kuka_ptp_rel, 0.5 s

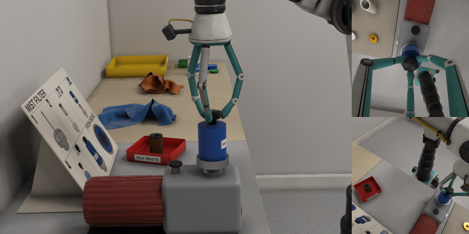R joints 116 -14 -98 62 -65 88 3, 449 273 263, 0 0 -100, -33 -94 0, 29, tips 0 -20 199, 18 11 199, -19 12 199. Torso joints 310. Camera 508 1305 577, 1 -96 -30, -100 0 -3

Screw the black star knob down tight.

PTP_REL {A1 3.49, A2 -0.54, A3 -5.11, A4 0.38, A5 5.89, A6 -3.11, A7 56.09}
GRIP(14.6)
